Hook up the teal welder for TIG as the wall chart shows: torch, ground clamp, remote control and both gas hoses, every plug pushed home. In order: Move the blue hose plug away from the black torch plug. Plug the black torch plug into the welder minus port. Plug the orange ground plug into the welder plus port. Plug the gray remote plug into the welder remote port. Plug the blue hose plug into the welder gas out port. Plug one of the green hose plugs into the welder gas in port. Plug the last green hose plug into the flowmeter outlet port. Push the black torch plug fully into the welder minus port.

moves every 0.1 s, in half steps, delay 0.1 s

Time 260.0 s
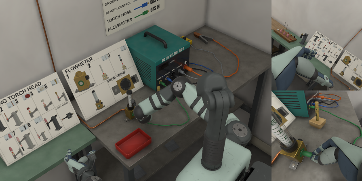C540 R490820578443568546579531553000t510533604i514545606m506538553r492536547e538736533 L436756467517523596598488486080t513510603i518411604m503411605r489410602e457745349

R499498503503494501500
R502498499501494502500
R505498496501494502500
R505500496t503513496i502484494
Rt502508497i501489496m500499501r500500501
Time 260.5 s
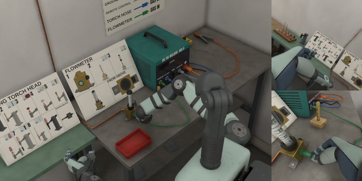C540 R490820577440568543576531557000t511533604i515545606m506538553r492536547e540735535 L436757468517524596598487486080t513510603i518411604m503411605r489410602e457745349

Rt502508497m500499503r500499502
Rr500499503
Rm500500503
Rt503511497i502489496
R505498496t503512497i502488496
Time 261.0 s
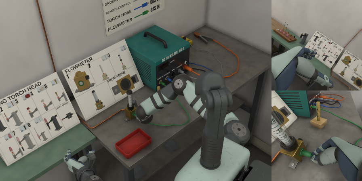C540 R490820578440567544576531557000t510532604i514544606m506537557r492535550e540735535 L436757468517523596598488486080t513510603i518411604m503411605r489410602e457745349

R506498494t503513496i502486495m500500499
Rt504514495i503485494r500500499
R507500496t504515495i503484494m500500498
Ri504482493
Rt504516494i504481492m500500498r500501499
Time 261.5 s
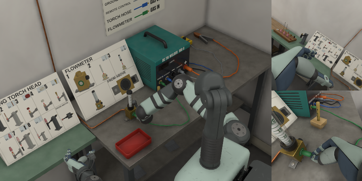C540 R490820577440567544576531557000t510533604i514544606m506537555r492535549e540734535 L436757468517523596598488486080t513510603i518411604m503411605r489410602e457745349

hold
R504500499t503507497i502491497m500500501r500500501
Rt502489500i499511500m500500505r500499504
R504498499t502476500i499524499m500499507r500499505
Rt502475500i499527499m500499506r500499505
Rt500484500i499518499
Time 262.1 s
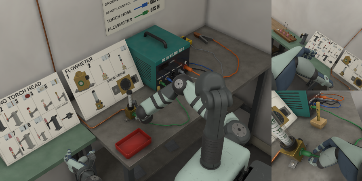C540 R490820577440567543576531557024t512514605i513565606m506536561r492534554e540734535 L436757468517523596598488486080t513510603i518411604m503411605r489410602e457745349

R506496498i500506500
R512482490
R517464482
R527452473
R536446461502498499500
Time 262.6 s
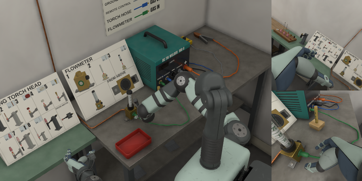C540 R494813573440567543576531557034t512507605i513571606m506536562r492534555e543728535 L436757468517523596598488486080t513510603i518411604m503411605r489410602e457745349

R546446458505490496500e525442488
R553448462510480493500e526430475
R555456470513474489500e524436471
R553464477515472487500e528452483
R551468482515470487500
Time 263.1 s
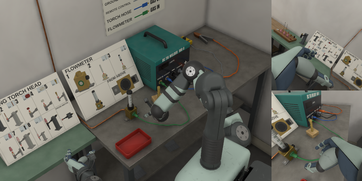C540 R506801564437568539567521571034t512507605i513571606m506536562r492534555e549714530 L436757468517523596598488486080t513510603i518411604m503411605r489410602e457745349

R550468484515470487500
R548468485515472487500
R545472484513474489500
R535478485510480493500
R524484490508486493500
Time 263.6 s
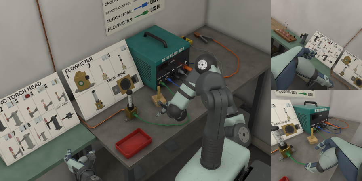C540 R518793559436570531546504588034t512507605i513571606m506536562r492534555e561705529 L436757468517523596598488486080t513510603i518411604m503411605r489410602e457745349

R513492496
R504498499500498500500
hold
hold
R515498520497504503500t501503500
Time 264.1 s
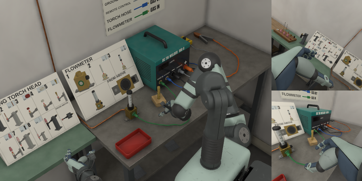C540 R520792558436571530542500591034t512507605i513571606m506536562r492534555e564704529 L436757468517523596598488486080t513510603i518411604m503411605r489410602e457745349

R528496543493510504500t501506500i500496500
R543496564488514508500t500506500i500493500
R552496578487516511500t500505500e634540537
R554496584485518511500t500504500i500496500e629550528
R554496584485518511500t500504500i500496500
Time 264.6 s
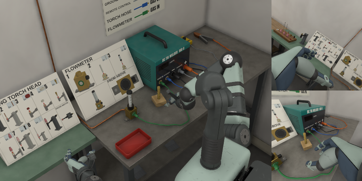C540 R530791576434569530553515583023t513514605i513564606m506536562r492534555e594712537 L436756468517523596598488486080t513510603i518411604m503411605r489410602e457745349

R552496584484518509500t500501499i500496499
R550496585486518509500t500509499i501488498m500500499r500500499
R546500586488516508500t500501500i500499500m500501500r500500501
R542504587492516507500t500506499i500495499r500500499
R536510587495514504500t499497501i499505501r500500501
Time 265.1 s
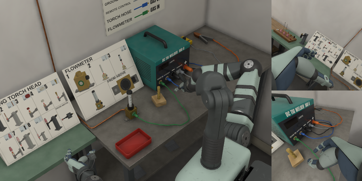C540 R543792600433568532564530571014t513520604i513557605m506537562r492534555e610723539 L436757468517523596598488486080t513510603i518411604m503411605r489410602e457745349

R530516587499512503500t500497500
R523518587501510502500
R522518590500508500500t500499500
R520518588502508499500
R519520586502510499500
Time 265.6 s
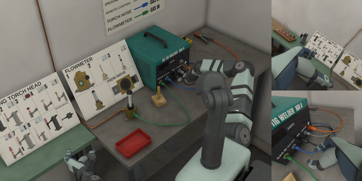C540 R550798626436568537570531564019t513517604i512561606m506537562r492534556e601727544 L436757468517524596598488486080t513510603i518411604m503411605r489410602e457745349

R517518581501510502500
R517516572501508502500
R513514555502506499500
R508508537502504499500
R503502516
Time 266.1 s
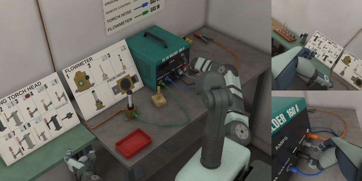C540 R555802644439568542575531559019t513518604i512561606m506537562r492534556e588735549 L436757468516524596598488486080t513510603i518411604m503411605r489410602e457745349

R503498501
hold
hold
hold
hold
hold
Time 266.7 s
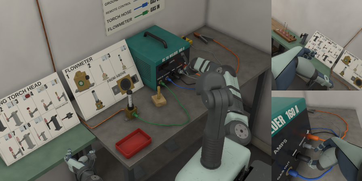C540 R555802645439567542575531559019t513518604i512561606m506537562r492534556e587736549 L436757468517523596598488486080t513510603i518411604m503411605r489410602e457745349

R499498496
hold
hold
hold
R497524497
R493548498
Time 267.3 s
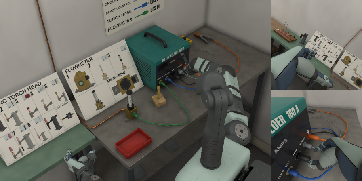C540 R554804645439567542575531559019t513518604i512561606m506537562r492534556e586737549 L436756468517523596598488486080t513510603i518411604m503411605r489410602e457745349

R492550502
R493538504
R494528502
R498518501
R499510498
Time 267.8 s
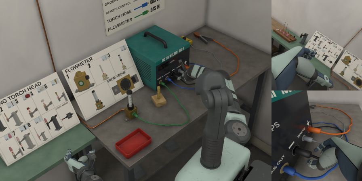C540 R553814646439567542575531559019t513518604i512561606m506537562r492534556e583743551 L436757468517524596598488486080t513510603i518411604m503411605r489410602e457745349

R499506498
hold
R501498497
hold
hold
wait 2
